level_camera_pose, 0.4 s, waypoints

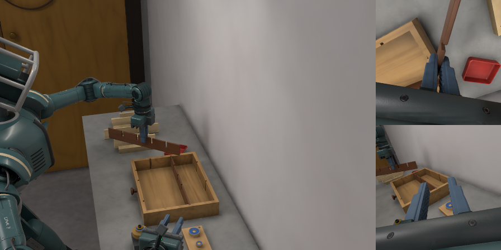R -48 888 1067, 32 0 95, 95 0 -32, 30. L -182 960 1659, 0 100 1, 43 -1 90, 5. Base. Camera 1096, 0 48 88, 100 1 0
R488722517532500595595500468030 L454740665500600501543499590005 B500500500

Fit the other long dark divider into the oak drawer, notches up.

L463741637500600501581500558000
